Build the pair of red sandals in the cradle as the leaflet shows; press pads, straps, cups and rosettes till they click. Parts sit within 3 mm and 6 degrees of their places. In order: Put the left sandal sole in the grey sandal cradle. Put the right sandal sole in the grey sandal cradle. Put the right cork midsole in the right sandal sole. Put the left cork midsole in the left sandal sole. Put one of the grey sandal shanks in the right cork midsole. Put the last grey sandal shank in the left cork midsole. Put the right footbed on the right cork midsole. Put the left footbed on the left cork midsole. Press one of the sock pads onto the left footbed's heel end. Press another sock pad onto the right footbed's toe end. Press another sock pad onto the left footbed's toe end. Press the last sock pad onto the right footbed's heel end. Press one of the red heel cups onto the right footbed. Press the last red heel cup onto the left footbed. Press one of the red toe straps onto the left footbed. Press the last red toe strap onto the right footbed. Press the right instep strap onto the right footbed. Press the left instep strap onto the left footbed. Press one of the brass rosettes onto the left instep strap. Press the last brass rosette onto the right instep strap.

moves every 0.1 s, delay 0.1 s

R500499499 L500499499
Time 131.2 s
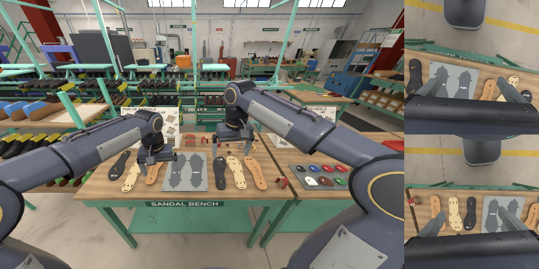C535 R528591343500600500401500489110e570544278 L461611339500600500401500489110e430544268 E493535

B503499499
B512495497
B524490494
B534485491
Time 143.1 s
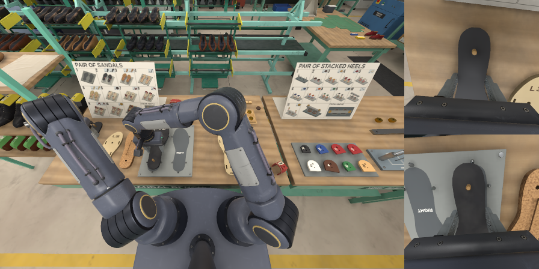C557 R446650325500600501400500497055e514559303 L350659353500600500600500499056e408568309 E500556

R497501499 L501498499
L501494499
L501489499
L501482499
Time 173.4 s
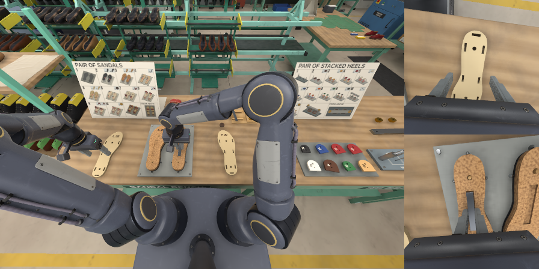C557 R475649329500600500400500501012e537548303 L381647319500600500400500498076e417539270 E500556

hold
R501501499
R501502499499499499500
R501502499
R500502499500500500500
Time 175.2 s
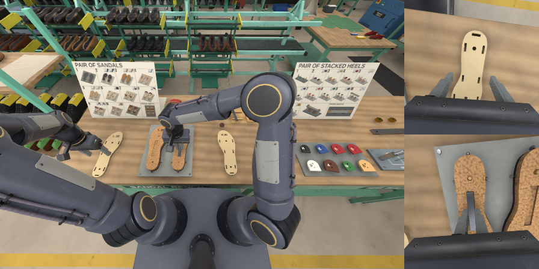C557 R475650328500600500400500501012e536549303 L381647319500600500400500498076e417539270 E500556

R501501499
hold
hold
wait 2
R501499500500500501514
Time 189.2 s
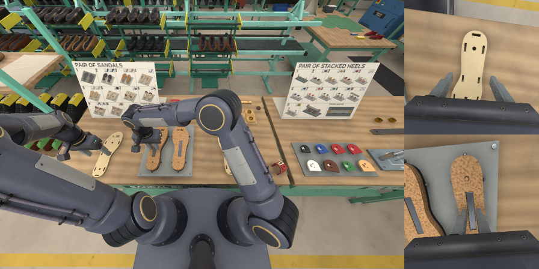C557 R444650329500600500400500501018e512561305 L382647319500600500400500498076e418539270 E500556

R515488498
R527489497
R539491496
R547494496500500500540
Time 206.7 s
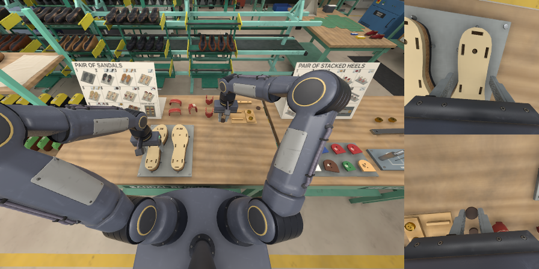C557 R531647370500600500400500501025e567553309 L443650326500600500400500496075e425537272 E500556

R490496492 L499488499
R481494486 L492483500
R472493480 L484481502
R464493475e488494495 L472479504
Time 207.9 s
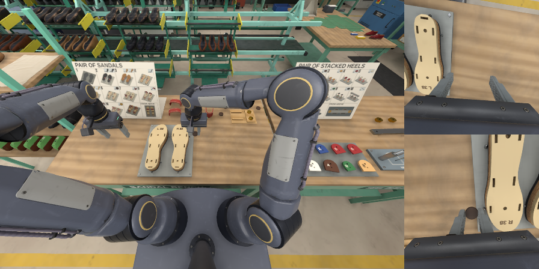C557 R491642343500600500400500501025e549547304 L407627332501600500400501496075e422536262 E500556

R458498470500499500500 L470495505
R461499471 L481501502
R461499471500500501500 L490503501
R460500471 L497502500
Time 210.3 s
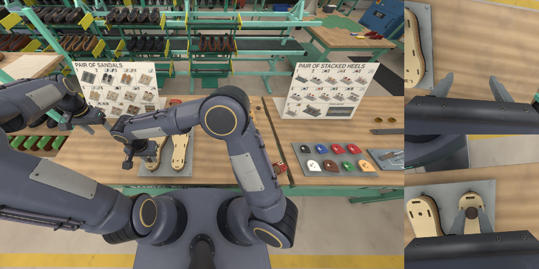C557 R444645311500600500400500501025e514554297 L393625335500600500400500496075e421537268 E500556

hold
R501501499
R502504499
R502505499
R501505499
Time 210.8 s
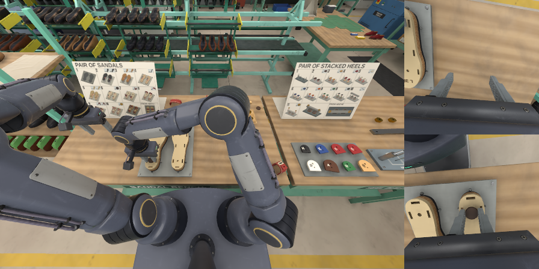C557 R444646311500600500400500501025e514554298 L393625335500600500400500496075e421537268 E500556

R501505499
R501505499
R501504499
L501499499
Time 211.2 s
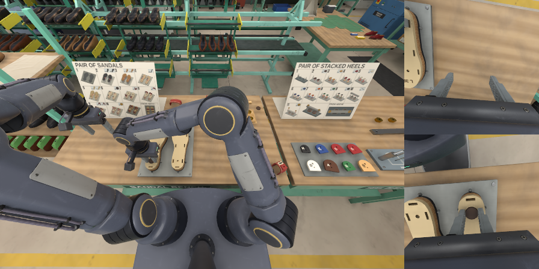C557 R444647311500600500400500501025e514554298 L393625335500600500400500496075e421537268 E500556

hold
hold
R501501499
R501498499
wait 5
R501499499500500500517
R501500499
hold
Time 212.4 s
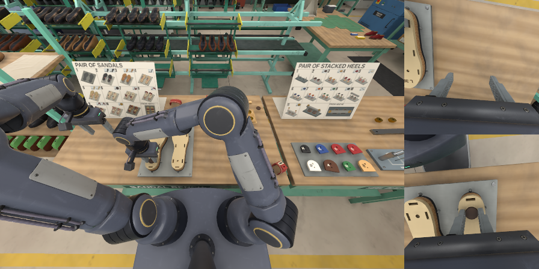C557 R444647311500600500400500500025e514554298 L393625335500600500400500496075e421537268 E500556

hold
hold
hold
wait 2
R502494500
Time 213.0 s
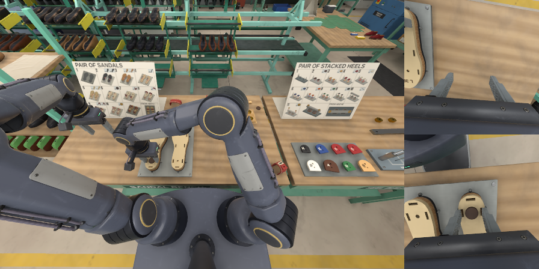C557 R444647311500600500400500501042e514554298 L393625335500600500400500496075e421537268 E500556

R503489501
R510487507
R518489515
R528492524
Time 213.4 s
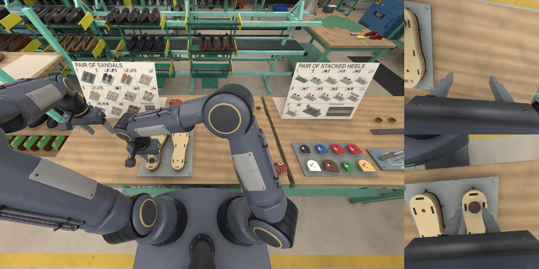C557 R447643314500600500400500500042e516553298 L393625335500600500400500496075e421537268 E500556

R535495531
R538496533
R539497534
R539498535
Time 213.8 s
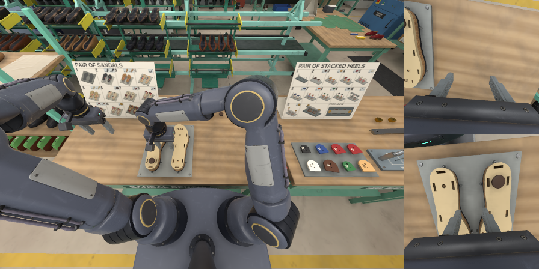C557 R462641327500600500400500500042e527550302 L393625335500600500400500496075e421537268 E500556

R539499534e526502512
R539500534
R540500535
R538500534
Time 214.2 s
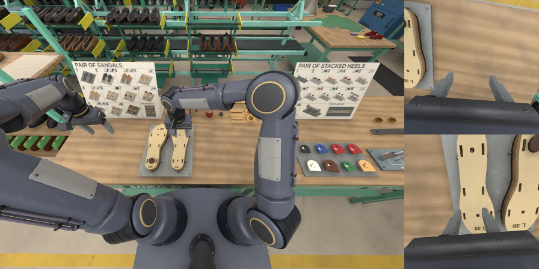C557 R479641343500600500400500500042e540550306 L392625335500600500400500496075e421537268 E500556

R539500535
R540500535
R539500534
R539501534
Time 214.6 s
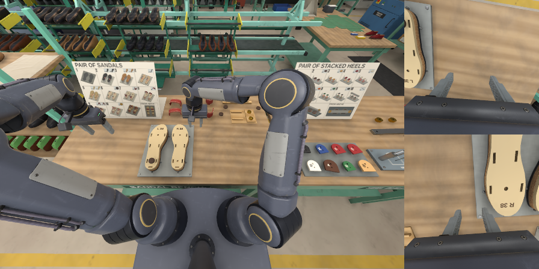C557 R496641358500600499400500500042e549552309 L392625335500600500400500496075e421537267 E500556

R539502535
R539502534
R538502533
R537503533
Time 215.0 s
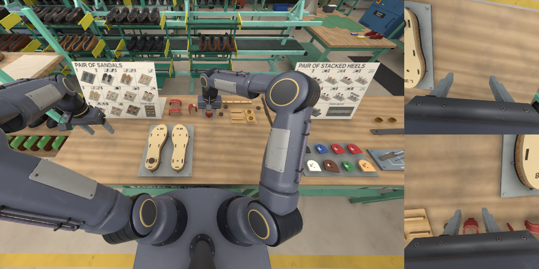C557 R513642374500600499400500500042e556556314 L392625335500600500400500496075e421537267 E500556

R537504533
R531504527
R524504520
R516503513
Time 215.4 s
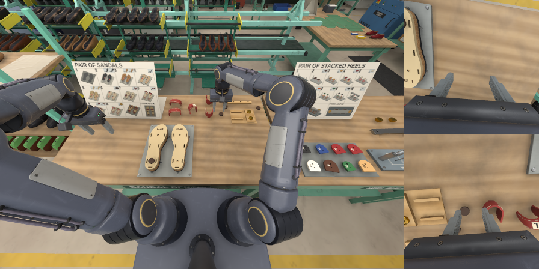C557 R528644387500600499400500500042e560563319 L392625335500600500400500496075e420537267 E500556

R510503508
R506502505
R504501502
hold
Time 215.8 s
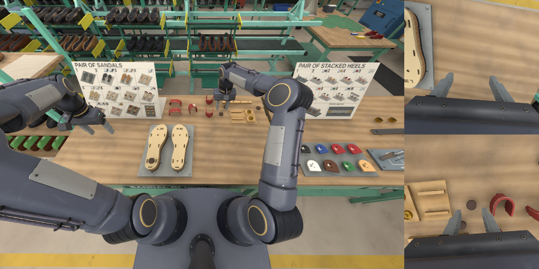C557 R532646391500600499400500500042e561566321 L392625335500600500400500496075e421537267 E500556

hold
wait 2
R500503499
R500507499501501500500e503505503
R501514499e503507505
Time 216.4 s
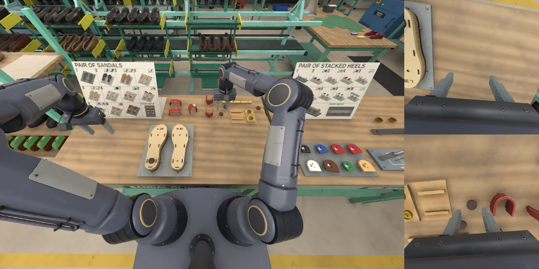C557 R532646391500600500400500500042e561566321 L392625335500600500400500496075e421537267 E500556

R501519499
R501518499
R500513499
R500509499
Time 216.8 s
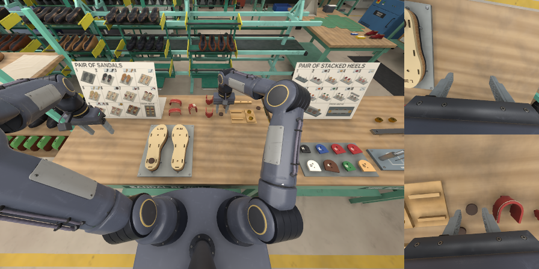C557 R532654391500600500400500501042e562569323 L392625335500600500400500496075e421537267 E500556

R501507499
hold
hold
R500499499500500500460
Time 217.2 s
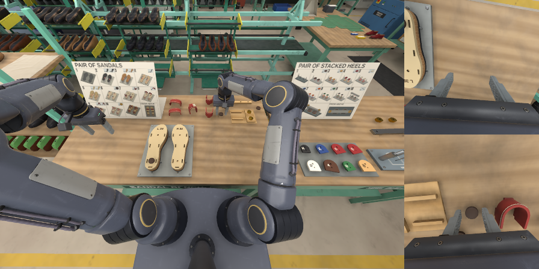C557 R532657391500600500400500501042e562570324 L392625335500600500400500496075e421537267 E500556

R500499499500500500460
R500499499500500500460
hold
R501499499500500500472
hold
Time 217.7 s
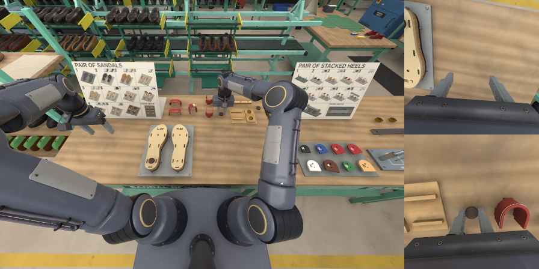C557 R532657391500600500400500501025e562570324 L392625335500600500400500496075e421537267 E500556

hold
R500495499
R500490499
R500482499
R501478499
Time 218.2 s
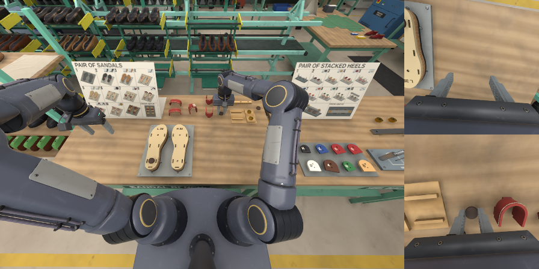C557 R532655391500600500400500501025e562569323 L392625335500600500400500496075e421537267 E500556

R501481499
R501487499
R500494499
hold
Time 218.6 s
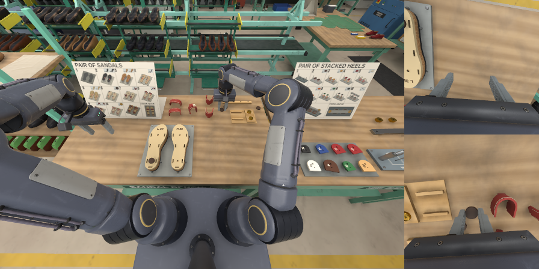C557 R532647391500600500400500501025e562566322 L392625335500600500400500496075e421537267 E500556

hold
R501499499
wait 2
R497497496
R491495491
R481493484
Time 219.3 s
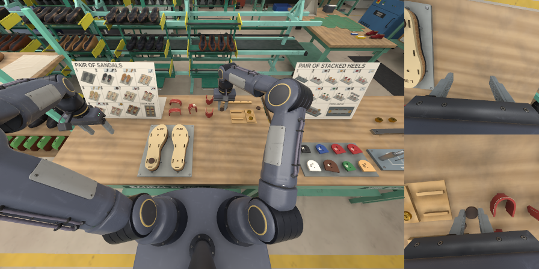C557 R531647390500600500400500502025e562566321 L392625335500600500400500496075e420537267 E500556

R473491478
R466492473
R463493470
R460494467
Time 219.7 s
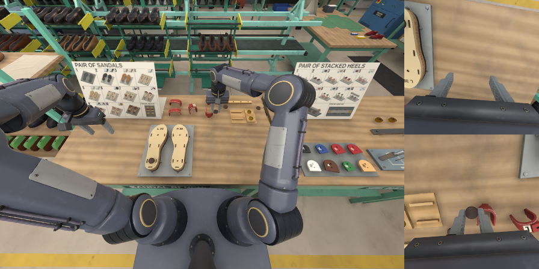C557 R520644382500600500400500502025e558561318 L392625335500600500400500496075e421537267 E500556

R460495467
R460496468
R460497467e484495494
R460499467
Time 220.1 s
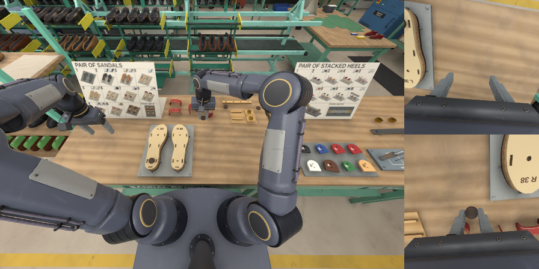C557 R502642368500600500400500501025e550555313 L392625335500600500400500496075e421537267 E500556

R461500468
R463501470
R466502472
R473503477
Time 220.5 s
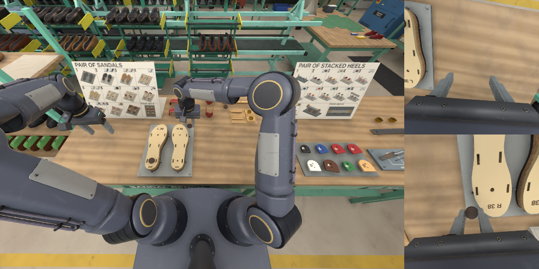C557 R484642355500600500400500501025e542554311 L392625335500600500400500496075e421537267 E500556

R481504483
R489504490
R494502495
R497501497
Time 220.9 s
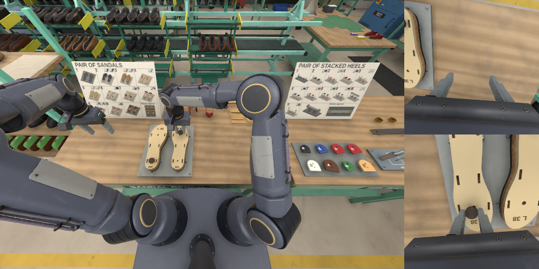C557 R475644348500600500400500501025e536554309 L393625335500600500400500496075e421537267 E500556

R499501497
hold
hold
R501499499
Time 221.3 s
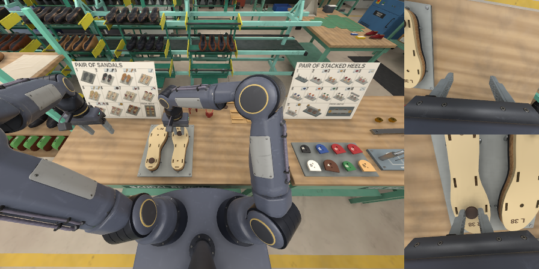C557 R473644347500600500400500501025e535554309 L393625335500600500400500496075e421537267 E500556

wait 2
R501502499
R501505499
R501506499
R501505499500499501500
R501505499
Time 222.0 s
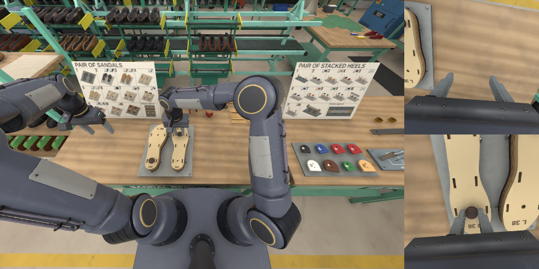C557 R473646347500600500400500501025e535555310 L392625335500600500400500496075e421537267 E500556

R501505499500500500500
R501504499
hold
hold
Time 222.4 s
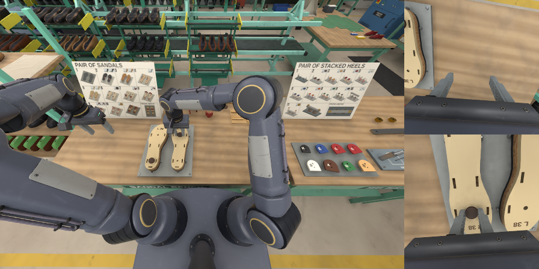C557 R474647347500600500400500501025e534555310 L392625335500600500400500496075e421537268 E500556

hold
R500501499
R501498499
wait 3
R500498499
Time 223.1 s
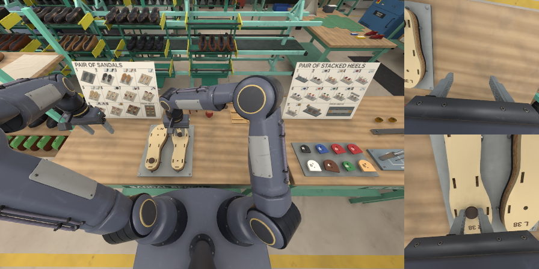C557 R474647347500600500400500501025e534555310 L392625335500600500400500496075e421537267 E500556

hold
hold
hold
R501499499500500500516
R501500499
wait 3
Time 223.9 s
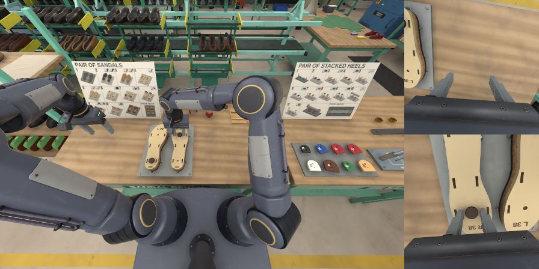C557 R473647347500600500400500501041e534555310 L393625335500600500400500496075e421537267 E500556

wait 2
R501495499
R503490500
R509487506
R516488513
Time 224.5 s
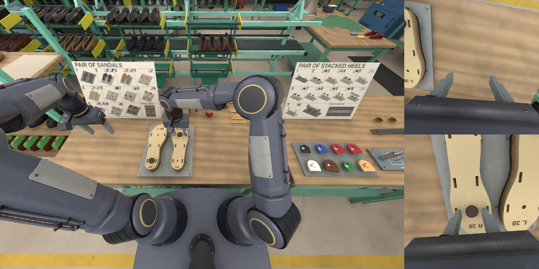C557 R474645347500600500400500501041e535554310 L393625335500600500400500496075e421537267 E500556

R526491522500498500500
R533494529500496500500
R537496531500496500500
R538498532500496500500
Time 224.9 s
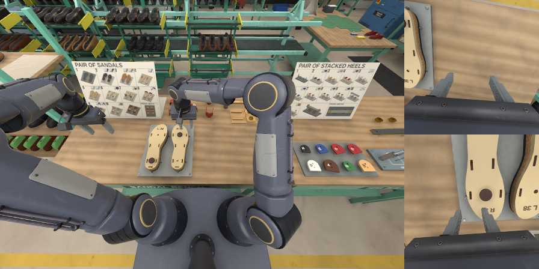C557 R484641356500600500400500498041e542554311 L393625335500600500400500496075e421537267 E500556

R538499533500495500500e522509512
R539500533500495500500
R539500533501495500500
R537500532501495500500
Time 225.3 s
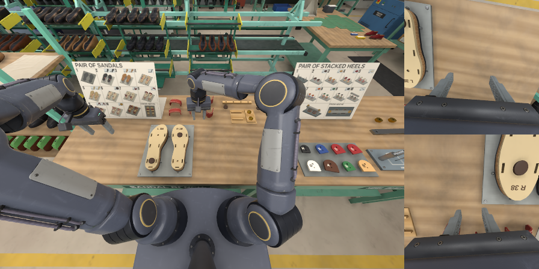C557 R500641371500600500400500491041e551558316 L392625335500600500400500496075e421537267 E500556

R536501531500495500500
R539501533500495500500
R538502533501496500500
R537502532501496500500
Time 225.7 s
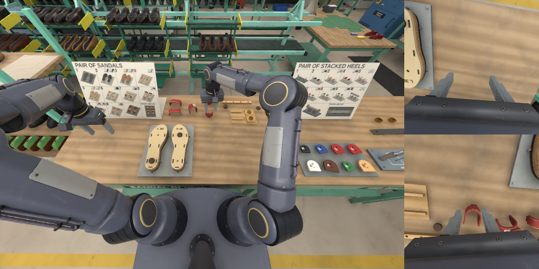C557 R517642385500600499401500483041e557564320 L392625335500600500400500496075e421537267 E500556

R536503531500495500500
R535504529500496500500
R529505524501498499500
R522505519501499499500
